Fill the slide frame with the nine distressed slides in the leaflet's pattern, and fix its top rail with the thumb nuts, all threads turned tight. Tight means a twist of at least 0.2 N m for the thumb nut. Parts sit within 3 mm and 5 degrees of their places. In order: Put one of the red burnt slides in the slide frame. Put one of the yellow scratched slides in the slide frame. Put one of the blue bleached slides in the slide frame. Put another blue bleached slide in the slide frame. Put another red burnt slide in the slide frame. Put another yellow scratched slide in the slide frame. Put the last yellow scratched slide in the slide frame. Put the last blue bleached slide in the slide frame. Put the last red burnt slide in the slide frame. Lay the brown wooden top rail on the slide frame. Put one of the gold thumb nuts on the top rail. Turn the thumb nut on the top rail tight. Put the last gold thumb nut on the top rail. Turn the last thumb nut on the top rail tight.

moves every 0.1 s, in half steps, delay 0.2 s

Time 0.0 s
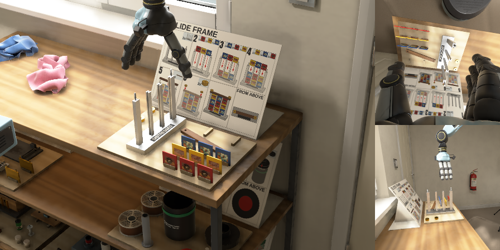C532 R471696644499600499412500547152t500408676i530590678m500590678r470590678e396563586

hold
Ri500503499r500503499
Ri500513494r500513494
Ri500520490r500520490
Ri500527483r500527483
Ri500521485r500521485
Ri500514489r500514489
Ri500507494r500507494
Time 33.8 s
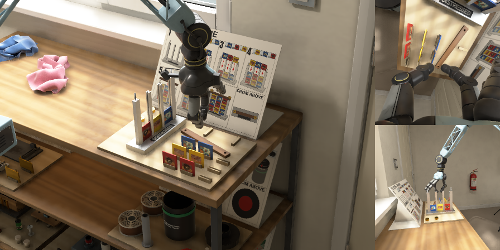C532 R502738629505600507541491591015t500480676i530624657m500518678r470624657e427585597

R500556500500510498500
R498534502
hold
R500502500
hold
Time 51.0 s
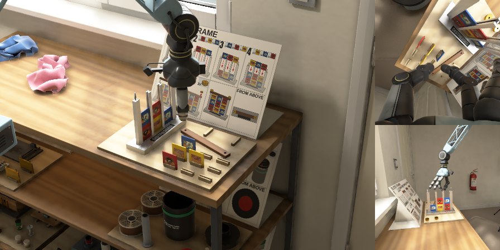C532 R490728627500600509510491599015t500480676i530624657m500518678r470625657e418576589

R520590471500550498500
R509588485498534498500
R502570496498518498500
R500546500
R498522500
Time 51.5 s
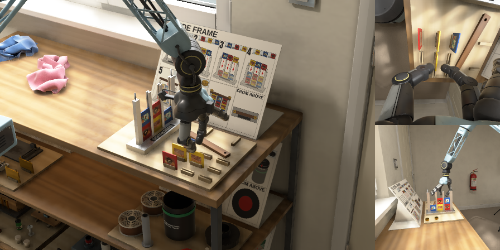C532 R496750618504600507554492584015t500480676i530624657m500518678r470625657e429587594

hold
R498500502
hold
Rt500502500m500498500
Rt500505500m500495500
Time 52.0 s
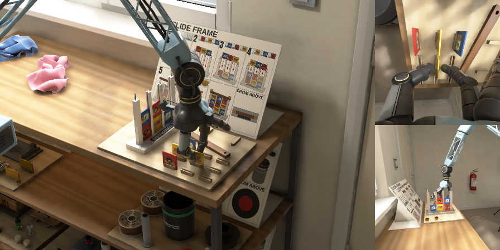C532 R496754618505600507554491583014t500480676i530624657m500518678r470625657e431589595

hold
Rt500505500m500495500
Rt500505500m500495500
Rt500505500m500495500
Rt500505500m500495500
Rt500501499m500497498
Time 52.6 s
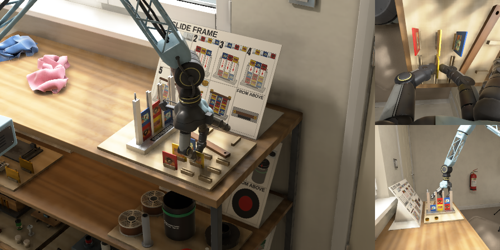C532 R496754618505600507554491584001t500486676i530624657m500511678r470625657e431589595

Rt500504498i500497503m500491496r500496503
Rt500508496i500494505m500486493r500493506
R500496500t500509496i500493506m500486494r500493506
R500478500500498500500t500509496i500492506m500486494r500492506
R500456502500494500500i500492506r500492506
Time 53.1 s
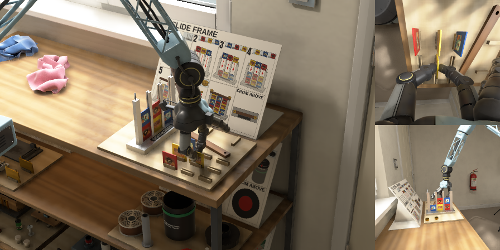C532 R496754618505600507554491584000t500488676i530621660m500509678r470620661e431589595

R496432506500482500500i500492506r500492506
R493414514500466500500i500492505r500492505
R488406527500452502500i500492505r500492505
R483406543500444502500i500492505r500493504
R478418557500438502500i500492505r500492504
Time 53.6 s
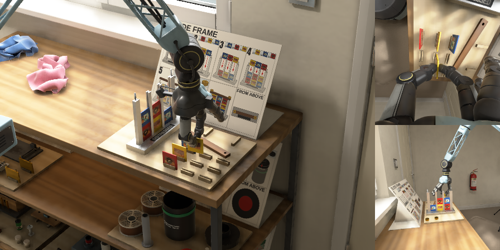C532 R495738620504600508538491592000t500488675i530609669m500509678r470608670e421579590

R472428566500434502500i500492504
R469440574500434500500i500493503r500494503
R467452580500434500500i500495502r500495502
R467460584500434502500
R467464588500434502500
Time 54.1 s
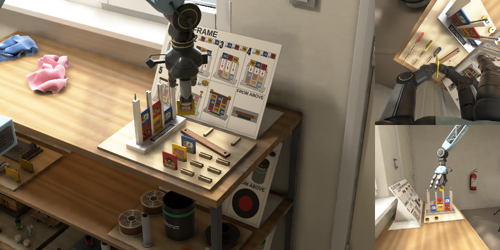C532 R488718637499600509479491597000t500488675i530597675m500509678r470598675e413572588

R462466590500436500500
R460466594500440500500
R460472590500450500500
R467482578500460500500
R477502553500474502500
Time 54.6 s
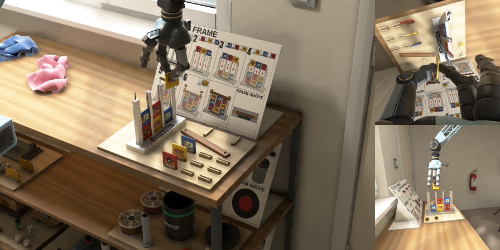C532 R478708662494600506428492569000t500488675i530596676m500509678r470595676e412573594

R490520527500488502500
R498522508502496500500
R500510500
R498502498
hold
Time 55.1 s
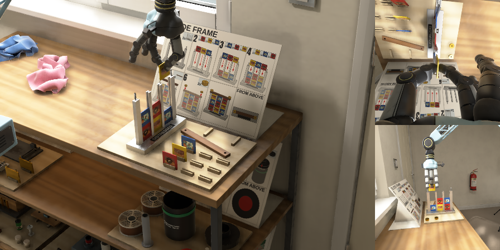C532 R474710671493600504417491555000t500488675i530596676m500509678r470595676e415575597

hold
hold
R500502500
R502506500500502502500
R500508498
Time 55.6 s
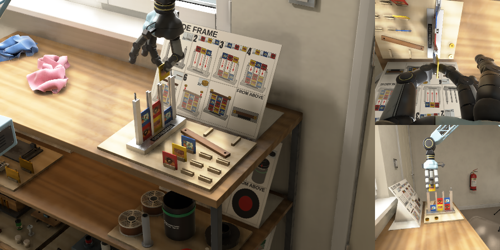C532 R474710671493600505417491555000t500488675i530596676m500509678r470595676e415576597

R500512498
R500518500
R500526500
R500538500
R500548500
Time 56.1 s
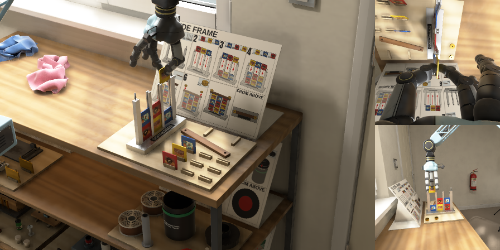C532 R474715671492600505418491556000t500488675i530596676m500509678r470595676e417578598

R500560500
R500566500
R500562500
R500554500
R498540500
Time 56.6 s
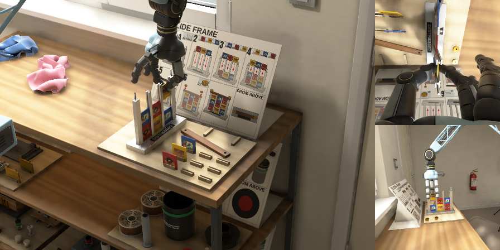C532 R474730671492600505418490556000t500488675i530596676m500509678r470595676e424584602

R500528500
R500514500
hold
hold
hold
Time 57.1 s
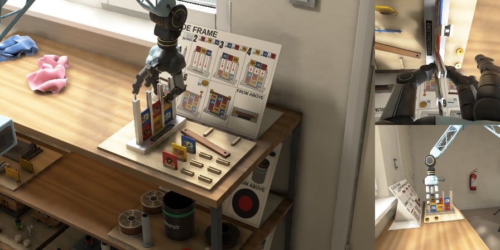C532 R474737671492600505418491556000t500488675i530596676m500509678r470595676e427587604

hold
Rt500505498m500493497
Rt500499500m500499500
Rm500501500
Rt500499500
Rt500499500m500501500
hold
Rt500495500i500502499m500505500r500502499
Rt500494500i500514492m500507500r500515492
Ri500517491r500520489
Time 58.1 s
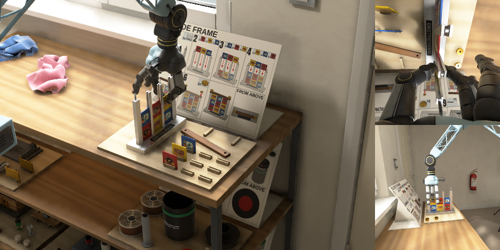C532 R474737671492600505418491556002t500486676i530596676m500511678r470595676e427587604

Ri500516490r500520488
Ri500514491r500514490
Ri500512491r500510492
R500488500i500509493
R500464500r500504496
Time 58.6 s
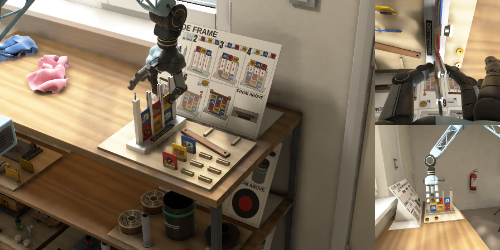C532 R474737671492600505418491556014t500480676i530619662m500518678r470619662e427587604

R500436500i500503497r500502498
R498414500
R503412484498508500500
R509426454498524500500i500503497
R515456427500542502500
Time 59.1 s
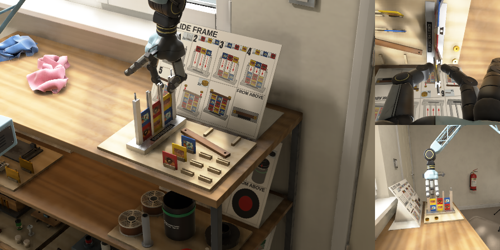C532 R474722671493600505418491557015t500480676i530622659m500518678r470624657e419579599

R520484409502558502500
R522506407500566500500
R519518411500568500500
R517526419500566500500
R517536425500566500500
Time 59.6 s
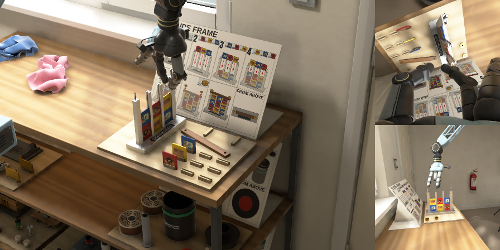C532 R478715650496600508454491588015t500480676i530622659m500518678r470624657e410571591

R514546435498566500500
R512556443498566500500
R509572450500566500500
R508588460500566500500
R506594472498558500500
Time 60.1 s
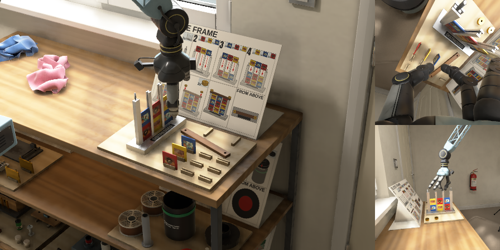C532 R482728631501600509516491598015t500480676i530622659m500518678r470624657e413573592

R501594486498544498500
R498580494500526498500
R498560500500510498500
R500534500
R500514502
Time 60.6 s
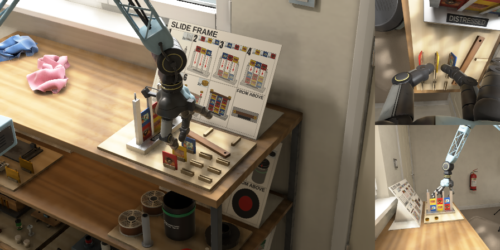C532 R483751626504600508555491583015t500480676i530622659m500518678r470624657e425584599

hold
hold
hold
Rt500503500i500503497m500496500
Rt500505500m500494500
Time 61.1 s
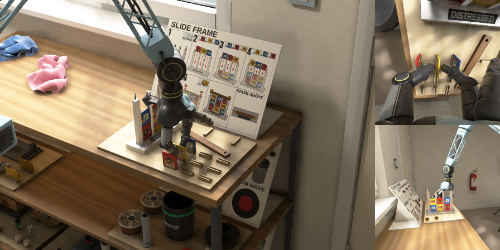C532 R483754626505600507555491583015t500480676i530622659m500518678r470624657e426585600

hold
Rt500505500i500503497m500494500
Rt500505500m500494500
Rt500505500m500494500
R500488500t500501500m500498499
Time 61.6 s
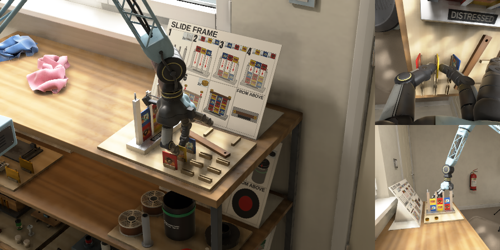C532 R483754626505600507555491583001t500486676i530621660m500511679r470624657e426585600

R498470500500498500500t500503498i500503497m500493496r500498502
R498448500500488500500t500507497i500499501m500488494r500493506
R498426502500472500500t500509496i500495504m500485493r500493506
R496412506500456502500i500493506r500492506
R489406509498444502500t500509496i500492506r500492506
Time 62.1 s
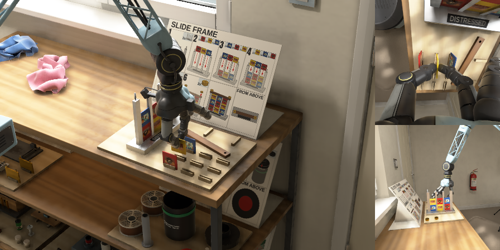C532 R483744626504600508546491589000t500487676i530619662m500509678r470619661e420579596

R485410513498438500500i500493505r500492506
R481418517500438500500r500492505
R477426521500438502500i500499501r500492505
R474430526500436502500r500492505
R468434532500436502500r500492505
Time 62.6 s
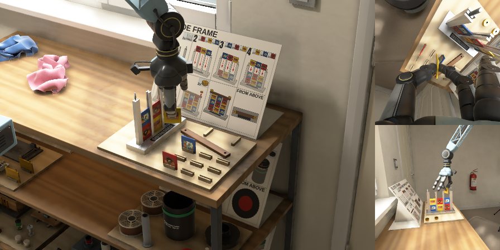C532 R479720630500600508491492599000t500488675i530607671m500509678r470607670e407569586

R462440536500436502500r500493504
R453446543500436502500
R445452551500438502500
R443468553500442500500
R445494551500450500500r500498501
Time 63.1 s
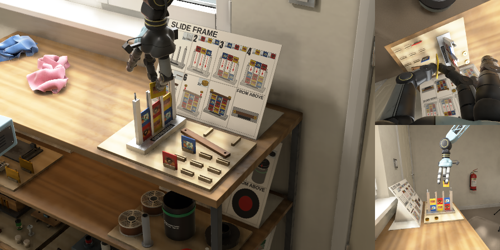C532 R467704641495600506437492577000t500488675i530608670m500509678r470599675e398563583

R460516538500466502500
R481530519500480502500
R496528504
R500518500500498500500
hold
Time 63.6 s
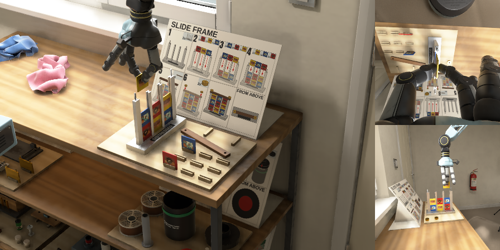C532 R459708649493600504417492556000t500488675i530608670m500509678r470597676e399564586

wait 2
R500500500
hold
R498502500
R496506500
R496510500500502502500
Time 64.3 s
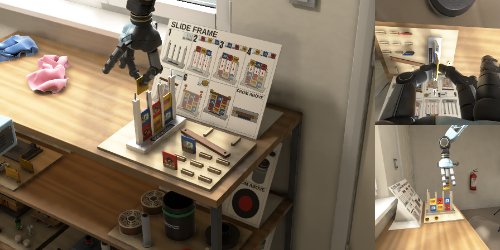C532 R459709649493600504417492556000t500488675i530608670m500509678r470597676e399564586

R498516500
R500520500
R500520500
R500524500
R500532500
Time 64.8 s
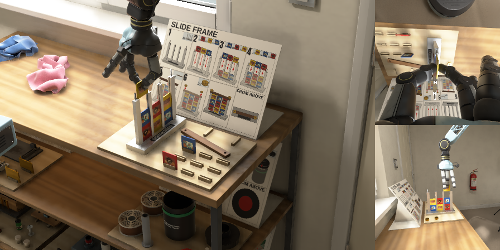C532 R458713649492600504418491556000t500488675i530608670m500509678r470597676e402566587

R500536500
R500538500
R500532500
R500524500
R498514500
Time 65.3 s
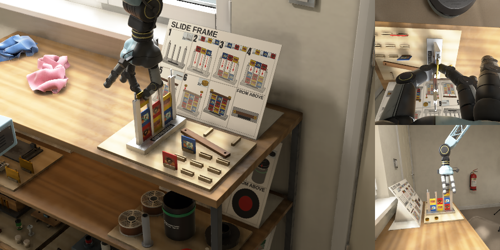C532 R458722649492600504418491556000t500488675i530608670m500509678r470597676e408570589

R498506500
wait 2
Rt500505498m500493497
Rt500501500m500499500
Rt500499500m500501500
hold
Rt500499499m500500499
Rt500499500m500501500
Rt500495500i500501499m500505500r500502499
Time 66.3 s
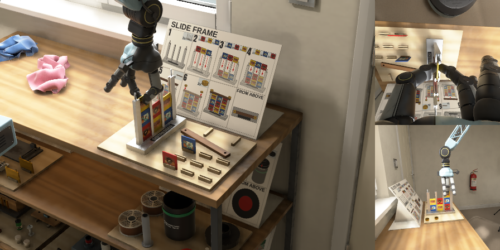C532 R458724649492600504418491556001t500486675i530608670m500511678r470597676e409570589

Rt500492500i500508494m500508500r500514492
Rt500494500i500512491r500520487
Rt500498500i500511492m500504500r500520486
Ri500509493m500501500r500514489
Ri500505495r500509493
R500488500i500504496r500505496
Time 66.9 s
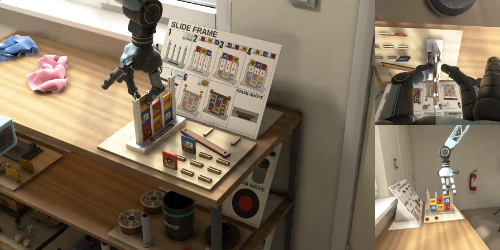C532 R458724649492600504418491556015t500480676i530620661m500518678r470617663e409570589

R500468500
R514454493500510500500r500501499
R539456484500528500500
R560474476500546500500
R570498474500558500500
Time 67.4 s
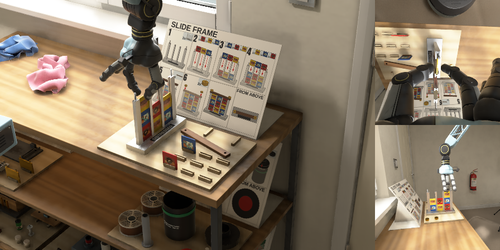C532 R460717648493600505421491561014t500480676i530624657m500518678r470624657e405567587

R568518474500564500500
R564526476500566500500
R555532477500566498500
R547540479500564498500
R541548484500564498500
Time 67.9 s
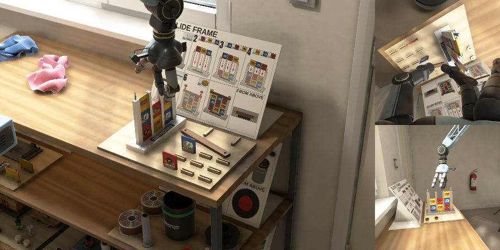C532 R478719641496600508467491594014t500480676i530624657m500518678r470624657e411572590

R537556486500564498500
R529566490500564498500
R521574491500564498500
R514582495500558498500
R508584496500546498500
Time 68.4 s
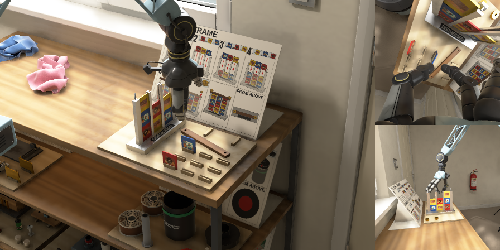C532 R488734637501600508527492596014t500480676i530624657m500518678r470624657e420580599

R502576498500528498500
R498556500
R498532500500502498500
R498512500
hold
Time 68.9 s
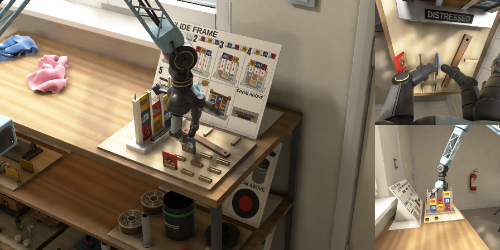C532 R490753636504600507554491584014t500480676i530624657m500518678r470624657e427589606

hold
hold
Rt500501500m500498500
Rt500504500m500495500
Rm500495500
Rt500504500m500495500
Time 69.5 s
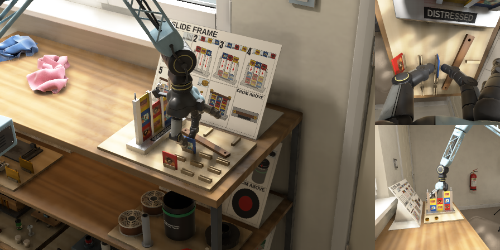C532 R490754636505600507554491584013t500481676i530624657m500517678r470624657e427589606

Rt500504500m500495500
Rt500504500m500495500
Rt500504500m500495500
Rt500502501m500499500
Rt500502499i500499501m500494497r500499501
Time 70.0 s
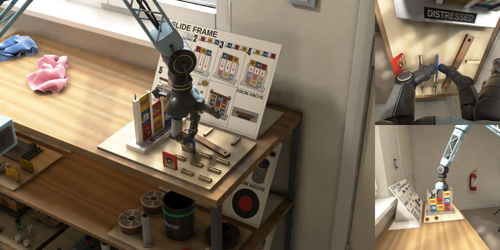C532 R490754636505600507554491584001t500486676i530624657m500510678r470624657e427589606

Rt500506497i500494505m500489494r500493506
R500498500t500508496i500493506m500485493
R500482500500498500500t500508496i500492506r500492506
R500460502500494500500t500508496i500492506m500486494r500492506
R496436502500480500500i500492506r500492506
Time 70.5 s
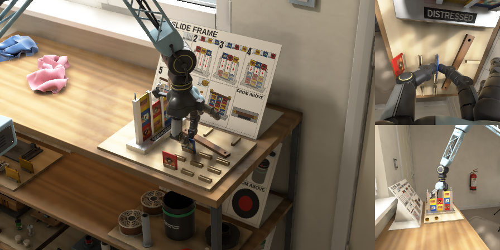C532 R490753636505600507554491584000t500487675i530619662m500509678r470619662e427588605

R496418504500464500500i500492505r500492505
R494408506498450500500i500492505r500492505
R489408511498442502500i500492505r500492505
R483416517500438502500i500492505r500492505
R481422519500438502500i500492504r500492504
